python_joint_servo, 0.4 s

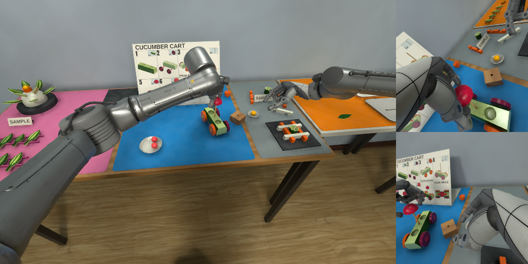R joints 71 83 -82 98 128 -21 20, 693 -345 137, 0 71 -71, 100 0 0, 17, tips 15 28 134, 17 74 135, 7 47 81, -11 44 71. L joints 74 14 -59 77 48 -69 45, 738 -143 125, -2 -7 -100, -87 50 -2, 33, tips 14 -17 124, 16 -84 125, 7 -47 80, -11 -44 71. Torso joints 677. Base. Camera 138 -10 556, 71 -6 -71, -9 -100 0
right.servo_j([1.236, 1.443, -1.430, 1.710, 2.237, -0.365, 0.355])
right.gripper.move(0.017)
right.move_thumb(0.015, 0.028, 0.134)
right.move_index(0.017, 0.074, 0.135)
right.move_middle(0.007, 0.047, 0.081)
right.move_ring(-0.011, 0.044, 0.071)
left.servo_j([1.291, 0.253, -1.028, 1.343, 0.830, -1.197, 0.791])
left.gripper.move(0.033)
left.move_thumb(0.014, -0.017, 0.124)
left.move_index(0.016, -0.084, 0.125)
left.move_middle(0.007, -0.047, 0.080)
left.move_ring(-0.011, -0.044, 0.071)
torso.move(0.677)
base.move(0.000, 0.000, 0.000)

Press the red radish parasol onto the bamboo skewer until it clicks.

right.gripper.move(0.016)
right.move_thumb(0.015, 0.027, 0.134)
left.gripper.move(0.017)
left.move_thumb(0.015, -0.024, 0.123)
left.move_index(0.017, -0.074, 0.123)
